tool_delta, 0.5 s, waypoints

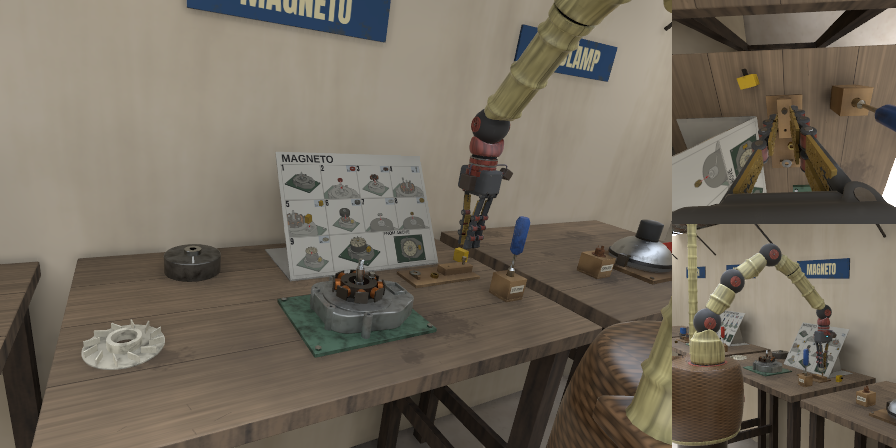R 362 310 967, 0 100 0, 44 0 -90, 19. Base. Camera 405, 3 30 95, 100 -10 0

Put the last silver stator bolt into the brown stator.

R501499534501500499500 B500500500
